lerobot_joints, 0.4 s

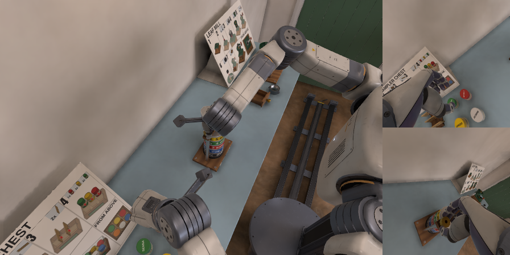R joints 111 -12 -96 74 -93 113 -45, 502 103 1061, 1 0 -100, 56 -83 0, 23, tips 13 28 124, 21 66 125, 4 67 125, -12 61 121, -28 63 109. L joints 104 86 -85 115 82 -74 28, 490 404 1067, 0 0 -100, -100 5 0, 41, tips 15 -19 124, 21 -74 125, 4 -75 125, -13 -75 122, -28 -77 110. Torso joints 655. Base. Camera 311 505 1657, 33 -52 -79, -87 -50 -3
{"right_j1.pos": 111.1, "right_j2.pos": -11.7, "right_j3.pos": -96.4, "right_j4.pos": 74.3, "right_j5.pos": -92.5, "right_j6.pos": 113.2, "right_j7.pos": -44.5, "right_grip.pos": 24, "right_thumb_x.pos": 13.4, "right_thumb_y.pos": 28.3, "right_thumb_z.pos": 123.9, "right_index_x.pos": 21.0, "right_index_y.pos": 65.8, "right_index_z.pos": 125.1, "right_middle_x.pos": 4.0, "right_middle_y.pos": 66.6, "right_middle_z.pos": 125.3, "right_ring_x.pos": -12.1, "right_ring_y.pos": 61.0, "right_ring_z.pos": 121.3, "right_little_x.pos": -27.9, "right_little_y.pos": 63.3, "right_little_z.pos": 109.1, "left_j1.pos": 104.0, "left_j2.pos": 85.7, "left_j3.pos": -85.2, "left_j4.pos": 115.1, "left_j5.pos": 82.0, "left_j6.pos": -73.8, "left_j7.pos": 28.0, "left_grip.pos": 42, "left_thumb_x.pos": 14.9, "left_thumb_y.pos": -18.9, "left_thumb_z.pos": 124.2, "left_index_x.pos": 21.1, "left_index_y.pos": -74.4, "left_index_z.pos": 125.2, "left_middle_x.pos": 3.8, "left_middle_y.pos": -74.6, "left_middle_z.pos": 125.4, "left_ring_x.pos": -13.0, "left_ring_y.pos": -75.2, "left_ring_z.pos": 121.7, "left_little_x.pos": -27.9, "left_little_y.pos": -76.6, "left_little_z.pos": 109.6, "t1.pos": 655.4, "forward.pos": 0.0, "left.pos": 0.0, "turn_left.pos": 0.0}

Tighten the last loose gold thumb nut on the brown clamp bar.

{"right_j1.pos": 110.9, "right_j2.pos": -12.5, "right_j3.pos": -96.6, "right_j4.pos": 72.6, "right_j5.pos": -91.8, "right_j6.pos": 114.3, "right_j7.pos": -43.6, "right_grip.pos": 27, "right_thumb_x.pos": 14.7, "right_thumb_y.pos": 27.2, "right_thumb_z.pos": 123.8, "right_index_x.pos": 20.5, "right_index_y.pos": 67.3, "right_index_z.pos": 125.1, "right_middle_x.pos": 4.1, "right_middle_y.pos": 68.9, "right_middle_z.pos": 125.1, "right_ring_x.pos": -12.1, "right_ring_y.pos": 64.6, "right_ring_z.pos": 121.3, "right_little_x.pos": -28.0, "right_little_y.pos": 66.9, "right_little_z.pos": 109.0, "left_j1.pos": 104.0, "left_j2.pos": 85.7, "left_j3.pos": -85.2, "left_j4.pos": 115.1, "left_j5.pos": 82.0, "left_j6.pos": -73.7, "left_j7.pos": 28.0, "left_grip.pos": 42, "left_thumb_x.pos": 14.9, "left_thumb_y.pos": -18.6, "left_thumb_z.pos": 124.1, "left_index_x.pos": 21.2, "left_index_y.pos": -74.3, "left_index_z.pos": 125.2, "left_middle_x.pos": 3.9, "left_middle_y.pos": -75.0, "left_middle_z.pos": 125.3, "left_ring_x.pos": -12.9, "left_ring_y.pos": -75.3, "left_ring_z.pos": 121.6, "left_little_x.pos": -28.2, "left_little_y.pos": -76.8, "left_little_z.pos": 109.5, "t1.pos": 655.4, "forward.pos": 0.0, "left.pos": -0.1, "turn_left.pos": 0.0}
